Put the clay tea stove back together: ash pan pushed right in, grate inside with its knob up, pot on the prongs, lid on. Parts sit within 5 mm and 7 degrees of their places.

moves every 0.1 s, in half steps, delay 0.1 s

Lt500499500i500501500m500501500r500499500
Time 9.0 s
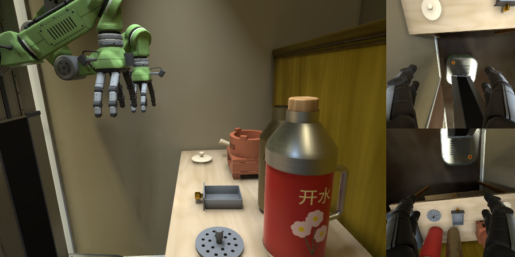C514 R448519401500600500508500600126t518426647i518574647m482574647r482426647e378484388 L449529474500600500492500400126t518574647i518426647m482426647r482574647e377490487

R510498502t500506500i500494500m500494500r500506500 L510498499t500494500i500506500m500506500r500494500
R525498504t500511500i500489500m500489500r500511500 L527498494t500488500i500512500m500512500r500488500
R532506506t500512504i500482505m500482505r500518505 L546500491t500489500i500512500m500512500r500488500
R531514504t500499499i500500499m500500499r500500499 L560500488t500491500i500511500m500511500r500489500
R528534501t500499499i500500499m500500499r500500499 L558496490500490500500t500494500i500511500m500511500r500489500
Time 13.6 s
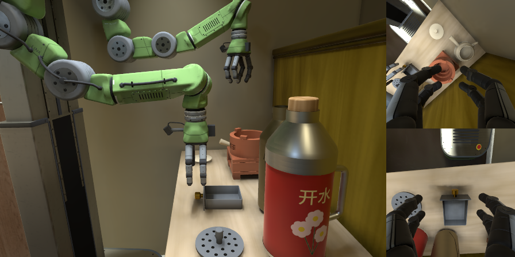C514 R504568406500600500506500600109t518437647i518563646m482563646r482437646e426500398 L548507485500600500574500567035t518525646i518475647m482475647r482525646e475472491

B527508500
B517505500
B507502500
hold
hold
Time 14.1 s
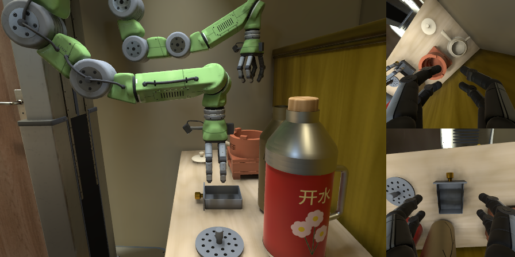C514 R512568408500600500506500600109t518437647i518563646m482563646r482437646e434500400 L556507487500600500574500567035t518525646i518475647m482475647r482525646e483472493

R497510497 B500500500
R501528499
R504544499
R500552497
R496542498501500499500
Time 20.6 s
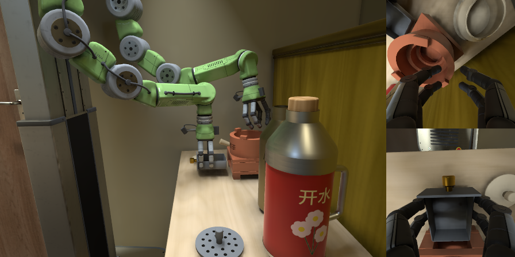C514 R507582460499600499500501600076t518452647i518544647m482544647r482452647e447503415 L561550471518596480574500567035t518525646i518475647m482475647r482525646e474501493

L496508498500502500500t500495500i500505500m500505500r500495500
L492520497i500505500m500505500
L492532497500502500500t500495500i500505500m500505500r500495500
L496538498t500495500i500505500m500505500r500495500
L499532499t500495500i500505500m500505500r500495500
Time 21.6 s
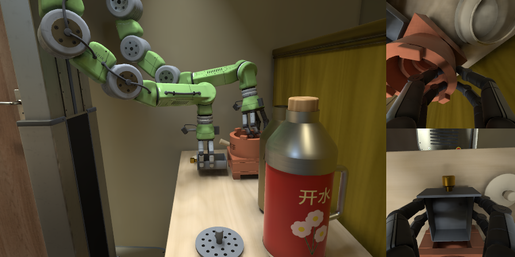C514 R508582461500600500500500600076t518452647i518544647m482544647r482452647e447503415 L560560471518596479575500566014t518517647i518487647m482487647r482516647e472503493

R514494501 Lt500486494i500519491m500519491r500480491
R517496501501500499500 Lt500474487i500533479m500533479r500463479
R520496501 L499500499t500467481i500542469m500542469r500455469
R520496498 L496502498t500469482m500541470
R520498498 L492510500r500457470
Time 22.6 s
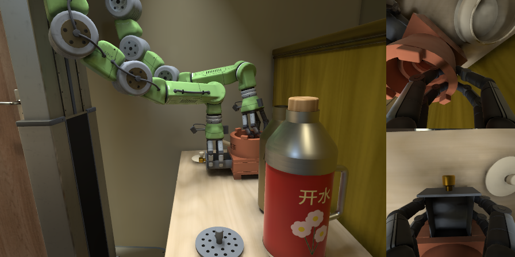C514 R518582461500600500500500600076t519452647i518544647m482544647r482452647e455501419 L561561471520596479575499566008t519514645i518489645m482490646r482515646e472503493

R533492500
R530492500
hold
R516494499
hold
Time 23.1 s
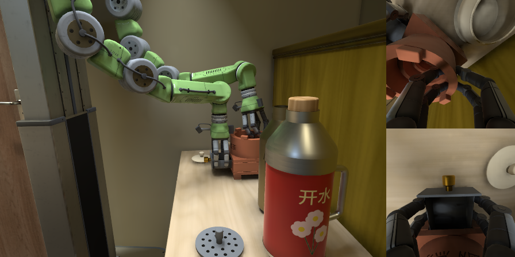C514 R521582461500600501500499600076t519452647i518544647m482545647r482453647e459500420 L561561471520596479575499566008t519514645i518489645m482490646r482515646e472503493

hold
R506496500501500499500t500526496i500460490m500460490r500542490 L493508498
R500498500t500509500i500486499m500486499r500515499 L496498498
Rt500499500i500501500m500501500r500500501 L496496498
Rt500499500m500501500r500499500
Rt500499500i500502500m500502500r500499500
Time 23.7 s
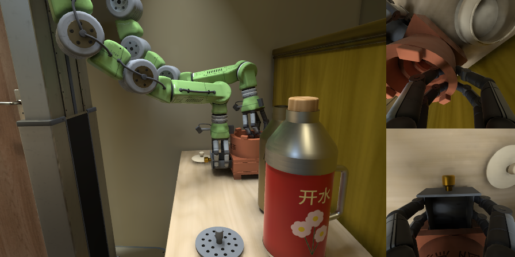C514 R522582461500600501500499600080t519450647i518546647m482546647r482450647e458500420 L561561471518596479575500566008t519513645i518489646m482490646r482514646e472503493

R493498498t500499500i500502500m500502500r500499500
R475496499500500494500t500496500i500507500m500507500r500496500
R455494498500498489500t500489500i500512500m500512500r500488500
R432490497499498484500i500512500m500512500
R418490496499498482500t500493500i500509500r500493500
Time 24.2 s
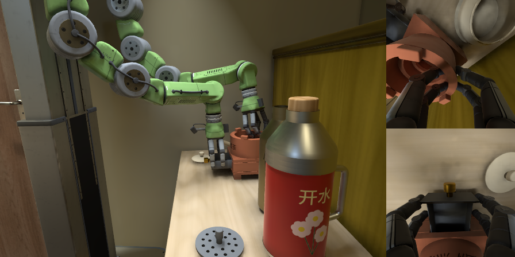C514 R514581461508600501499499600102t519440647i518558647m482557647r482440647e447504415 L561561471518596479575500566008t519513645i518489646m482490646r482514646e472503493

R431488496499498482500t500498500i500504500r500499500
R451492496499498487500t500501500
R473496500499500493500
R489500500
Li500541471m500540471r500456469
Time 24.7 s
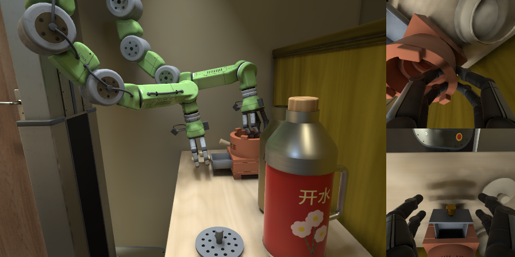C514 R503579460518598500498500600106t519439647i518562647m482560647r482439647e436506408 L561561471518596479575500566008t519513645i518489646m482490646r482514646e472503493

hold
hold
hold
R496498498
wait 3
Rt500506500i500495500m500495500r500504500
R501498499t500511500i500490500m500489500r500510500
R504498499t500511500i500489500m500488500r500510500
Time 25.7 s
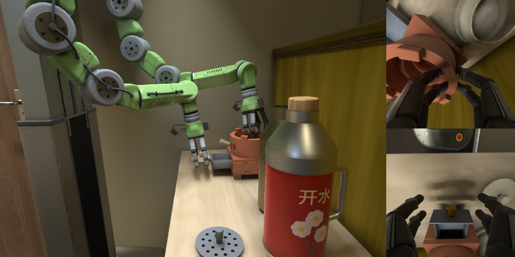C514 R503579460518598500498500600097t519445647i518557647m482556647r482442647e436506408 L561561471518596479575500566008t519513645i518489646m482490646r482514646e472503493

R504500499t500508500i500489500m500488500r500510500
R506500500i500489500m500488500r500510500
R508498500t500503500i500489500m500488500r500511500 L496498498
R518498499t500505500i500489500m500490500r500511500 L493508498
R527498497t500507500i500495500m500495500r500510500 L489516497
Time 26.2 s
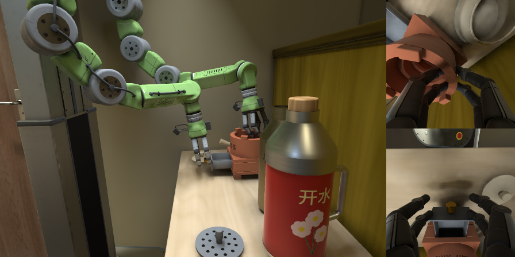C514 R506579460517599500499500600071t519454647i518541647m482538647r482457647e438506409 L561561471519596479575500566008t519513645i518489646m482490646r482514646e472503493

R540496499t500508500i500495500m500497500r500505500 L487518498
R551494502t500504500i500496500
R555496501t500505500r500505500
R557496500t500504500
R554494499t500504500
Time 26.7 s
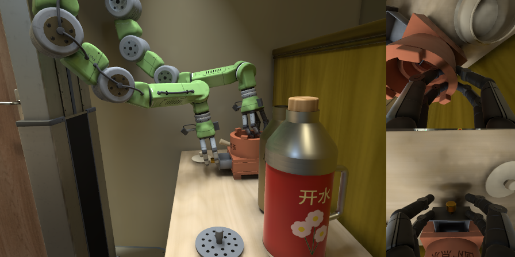C514 R515579460516599500499500600056t519463647i518535647m482538647r482458647e444505413 L561561471520596479575499566008t519514645i518489646m482490646r482515646e472503493

R551496499
R548496499r500505500
R544496500 Lt499470482m501539472
R538496500
R531496499m500499500r500505500
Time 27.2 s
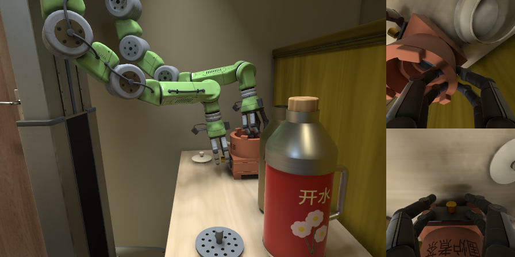C514 R524579460517599500499500600054t519465647i518535647m482538647r482460647e451503416 L561561471520596479575499566008t518514645i518489646m482490646r482515646e472503493

R523496501
Rt500501500i500499500r500501500
Rt500506499i500492498m500492499r500508499
Rt500512497i500484496m500483497r500517497
R518494499t500502500i500498500m500497500r500503500 L490516498t500476488i501532481m501531481r501464479
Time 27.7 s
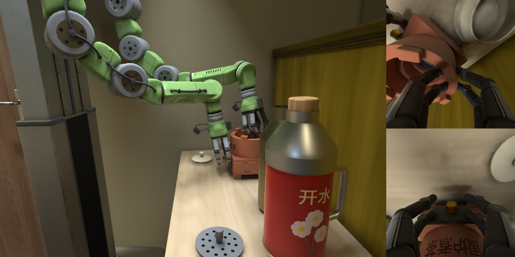C514 R524579460516599500499500600041t519471646i518528645m482537646r482461646e452503417 L560561471520596479575499566008t518514645i518489646m482490646r482515646e472503493

R500492500t500499501i500502501m500495501r500505500 L493508498t500492497i500512495m500512495r500486495
R479488498502500496500m500496501r500505501 L496500498499500501500t500501500i500500501m500499500r500500501
R446486482501504499500 L497494500t500501500i500499500r500501500
R422486463500510500500m500499500r500501500 L496486498t500502500i500499500m500499500r500502500
R431482433500518503500t500505499i500494499m500494499r500505499 L496468498t500502500i500499499m500499499r500502499
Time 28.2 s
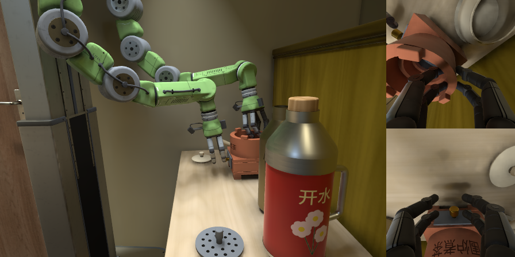C514 R515577456517598500502499600044t519470647i518530646m482531647r482468647e441505410 L561560471519596478575500566014t519516646i518486647m482487646r482517647e472503493

R454478409501528504500t500501500i500501500m500499500r500502500e445494452 L496454498t500506500i500494499m500494499r500505499e503496500
R480474396500536506500t500499500i500501500e473494476 L496452501t500513500i500486499m500485500r500511499e506490500
R500476391500540506500i500503501e476492476 L491454505t500517500i500482500m500481501r500515500e506492500
R510480390500542506500 L471452516503500503500t500518501i500480501m500479501r500518501
R513484390500544506500 L451444526505498506500t500518501i500480501m500480501r500518501
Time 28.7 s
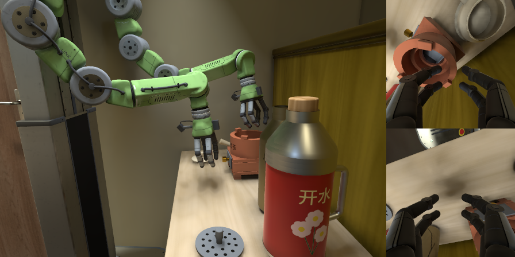C514 R510571429512599497534499594044t519470646i518530647m482530647r482470647e431504401 L558547472519596479575500566049t519534646i518469646m482470647r482531646e470502493

R513488387501544504500 L433436534511496512500t500518500i500481500m500480500r500519500
R511494387501544504500 L425430539516496515500t500518500i500481500m500481500r500519500
R508500387503546506500 L423428541522494521500t500518500i500481500m500481500r500519500
R506504386503546506500 L423432541524492524500t500515500i500481500m500481500r500519500
R505508384501544504500 L425434536519494521500t500518499i500481499m500482499r500518499
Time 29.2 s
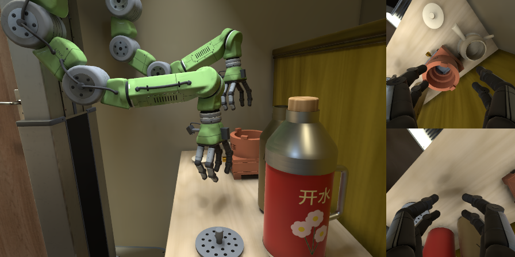C514 R513570399506600497569498573044t519470646i518530647m482530647r482470647e432504399 L538529484506600495571499570106t519562647i518440647m482440647r482560647e463496494

R502514387501544504500 L428438534509498513500i500486499m500486499r500514499
R498516388503544503500 L439450529504500507500
R493520389503542503500 L458468519t500501500i500497500
R493522392503540503500 L478484512
R494526399503536503500e519504485 L493496504501500501500e493482501
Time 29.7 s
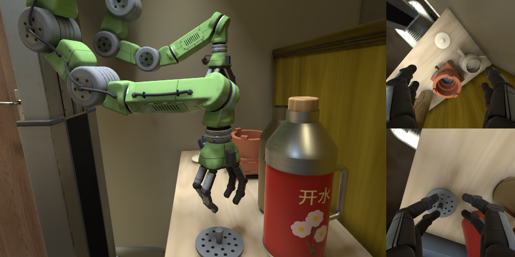C514 R512575369501600500591499541044t519470646i518530647m482530647r482470647e439505394 L525518490501600499570500571126t519574646i518426646m482426646r482574646e453484496

R495524423501528501500
R495520450501518501500
R495510477499508501500
hold
hold
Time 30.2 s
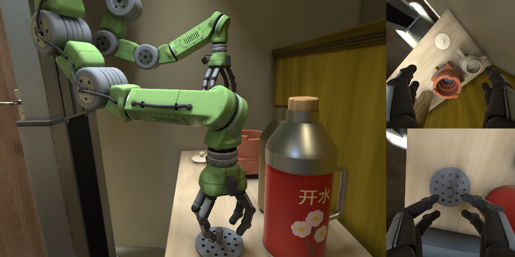C514 R512579357500600501596500527044t519470646i518530647m482530647r482470647e443505390 L525518490500600500570500571126t519574646i518426646m482426646r482574646e453482496

R499498501
hold
hold
hold
R501498501 L499500501
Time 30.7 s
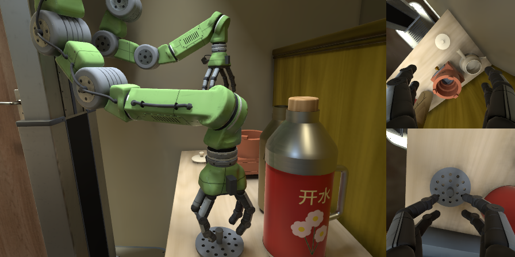C514 R512579357500600500596500527044t519470646i518530647m482530647r482470647e443505390 L525518490500600500570500571126t519574646i518426646m482426646r482574646e453482496

hold
hold
L499498501
hold
R497508503t500505500i500494500m500494500r500506500e499514501
R494520505500502500500t500511500i500488500m500489500r500511500e497516503
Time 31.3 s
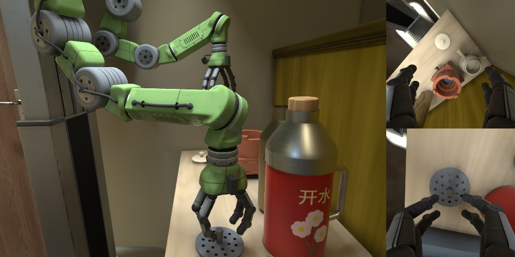C514 R512579357500600500596500527044t519470646i518530647m482530647r482470647e443505390 L525518490500600500570500571126t519574646i518426646m482426646r482574646e453482496

R494528505t500512500i500488500m500488500r500512500
R498530504t500512500i500487500m500488500r500512500
R499524501t500504500i500497499m500497499r500503499
Rt500508497i500487495m500487495r500513495
Rt500518492i500474487m500474488r500526487
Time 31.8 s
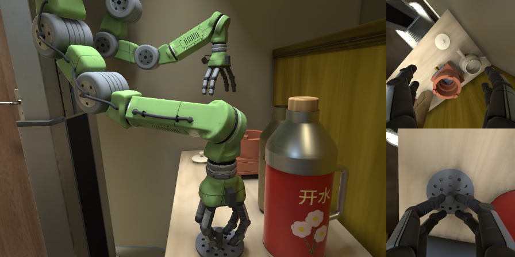C514 R511586358500600501596500526015t519484646i518515646m482515645r482485646e443508390 L525518490500600500570500571126t519574646i518426646m482426646r482574646e453482496

Rt500527485i500462476m500463477r500537477
Rt500528484i500461475m500470480r500530480
Rt500529483i500460474m500471480r500530480
R500498500t500528484m500471481
Rr500529481
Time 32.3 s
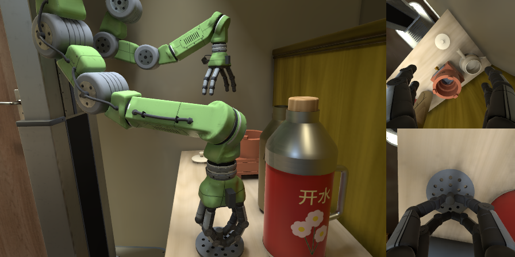C514 R511587358500600500596500526011t519486645i518513645m482505642r482496642e443508390 L525518490500600500570500571126t519574646i518426646m482426646r482574646e453482496

R499488501i500461475
R499472501
R500462506
R499462514
R503462533
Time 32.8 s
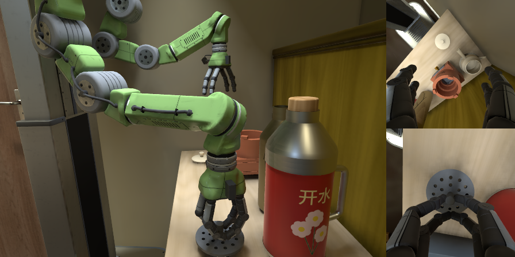C514 R512581359500600500596500526011t519486645i518513645m482505642r482495642e442507391 L525518490500600500570500571126t519574646i518426646m482426646r482574646e453482496

R509460560
R511456580
R513452588
R516448591
R516446591501500499500
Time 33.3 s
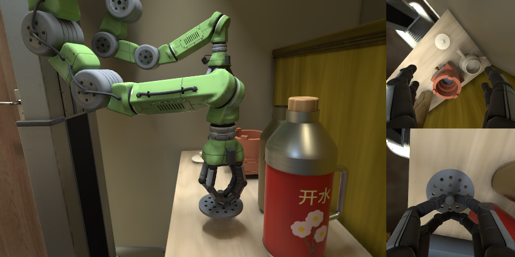C514 R515571377500600500596500526011t519486645i518513645m482505642r482495642e440506395 L525518490500600500570500571126t519574646i518426646m482426646r482574646e453482496

R517446590
R522442589
R525440586
R528438583
R532438579
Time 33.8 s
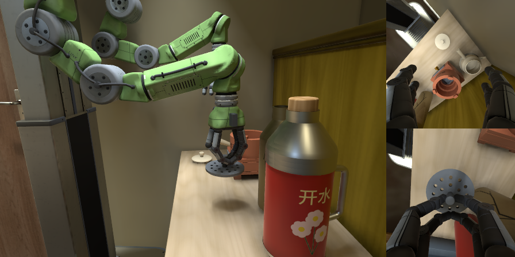C514 R522554403501600499596500526011t519486645i518513645m482505642r482495642e445502400 L525518490500600500570500571126t519574646i518426646m482426646r482574646e453482496

R536438578
R542440575e557464524 Le503502500
R548444576e564460528
R552454577
R556468582
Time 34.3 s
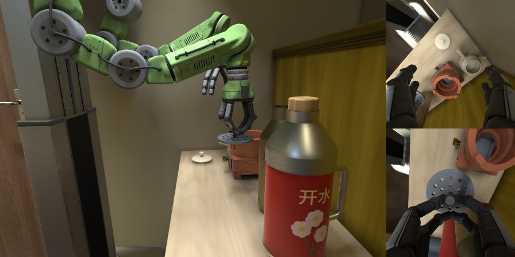C514 R534540424500600499597500526011t519486645i518513645m482505642r482495642e460494407 L525518490500600500570500571126t519574646i518426646m482426646r482574646e453483496

R556482585
R553492587
R546502588
R539508587
R530512571
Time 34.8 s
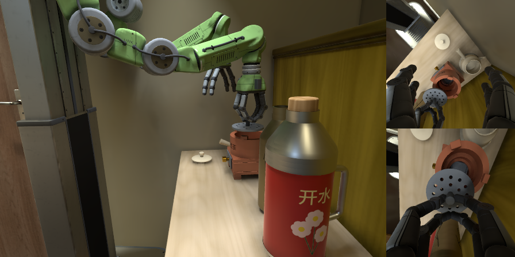C514 R548540448499600499597501526011t519486645i518513645m482505642r482495642e477486420 L525518490500600500570500571126t519574646i518426646m482426646r482574646e453483496

R519512550
R509508527
hold
hold
hold
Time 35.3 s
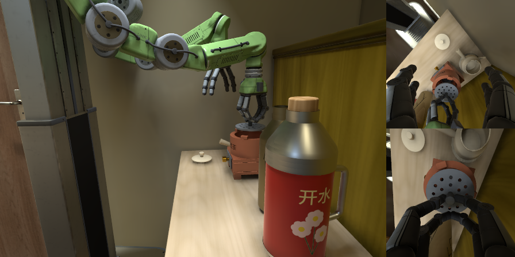C514 R551543456500600500596500526011t519486645i518513645m482505642r482495642e481484424 L525518490500600500570500571126t519574646i518426646m482426646r482574646e453483496

hold
hold
hold
R497494497
hold
hold
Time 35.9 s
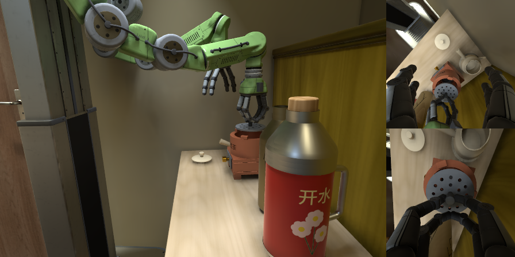C514 R551543456500600500596500526011t519486645i518513645m482505642r482495642e480485424 L525518490500600500570500571126t519574646i518426646m482426646r482574646e453483496

hold
R496504501
R496514504
R494522503
R496526501
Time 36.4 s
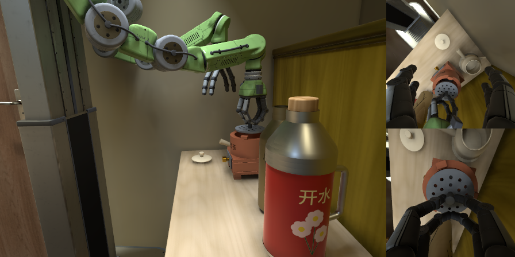C514 R551546456500600500596500526011t519486645i518513645m482505642r482495642e480486424 L525518490500600500570500571126t519574646i518426646m482426646r482574646e453483496

R496528498
R496526498
R496526498
R497524500
R499520499
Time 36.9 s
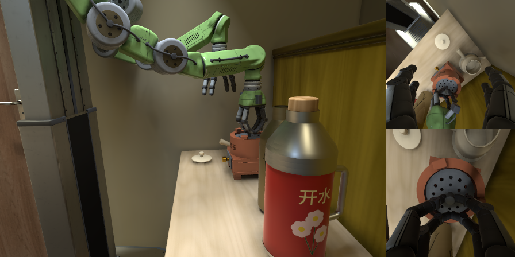C514 R551555456500600500596500526011t519486645i518513645m482505642r482495642e480488424 L525518490500600500570500571126t519574646i518426646m482426646r482574646e453483496

R497514497
R497510497
R499508499t499528484i501460474
R499502499
hold
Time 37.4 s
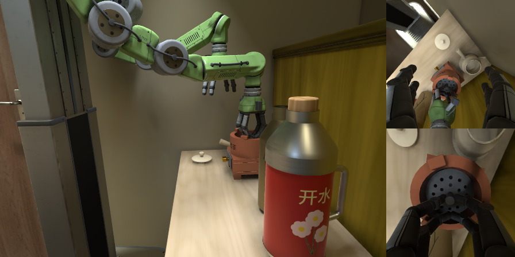C514 R551558456500600500596500526011t518486645i518513645m482505642r482495642e480488424 L525518490500600500570500571126t519574646i518426646m482426646r482574646e453483496

R496496498
hold
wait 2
R499498499t500515494i500478490m500484492r500516492 L508512503
Rt501500500i500499500m500499500r500501500 L519530509
Rt500499500i500501500m500501500r500499500 L535548517e530526503
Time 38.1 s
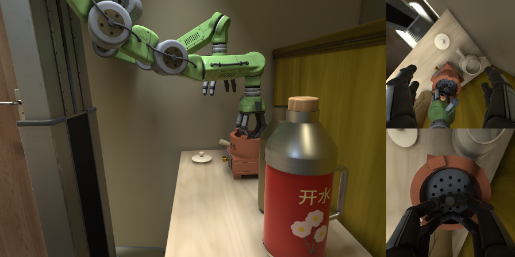C514 R551558456501600500596499526012t518486646i518513646m482505642r482495642e480488424 L527520491500600500570500571126t519574646i518426646m482426646r482574646e455485496

R496494498t500499500i500501500 L546562526e534520504
R496480498t500499499i500501499m500501499r500499499 L552572531e539522507
R499464499t500498499i500501499m500502499r500498499e503488500 L552576531
R496458496t500491500i500509500m500512502r500487502e503480500 L552576531
R493460490m500514503r500485503 L554576526
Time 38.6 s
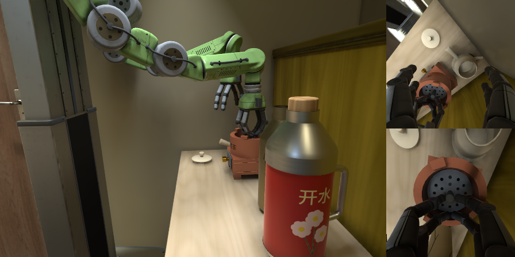C514 R551553456501600500596499526017t518482645i518516645m482508642r482492642e480487424 L540539498499600499571501571126t519574646i518426646m482426646r482574646e466491498

R485470465t500494501m500514504r500486504e499496496 L554580521e549530506
R477474442i500504501e477516469 L555580512e528518504
R464476419m500505501r500495501e484514479 L554576502e551510502
R453474405e453526451 L548570494e531504501
R443476403m500502500r500498500 L533554492e538500497
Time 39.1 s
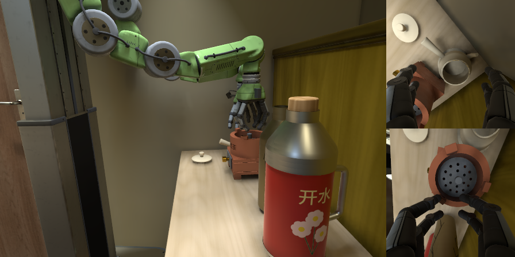C514 R545545443500600500596499526034t518475646i518525647m482524646r482476646e470491414 L555561502499600499570501571126t519574646i518426646m482426646r482574646e480495499

R435480408 L516536491e524502497
R427482415 L506514495
R421488420 L500504497
R424492423498500504500
R434496425
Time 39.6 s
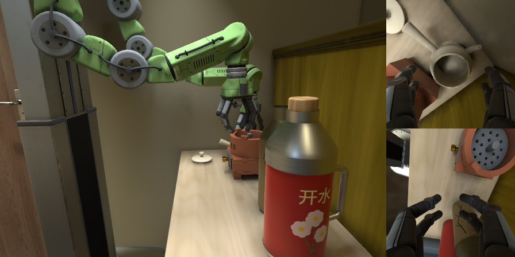C514 R527540420501600501596498526035t518475646i518525647m482525646r482475646e451496403 L559568501500600500570500571126t519574646i518426646m482426646r482574646e482495499

R452500438
R469502458
R485502478
hold
R499498499
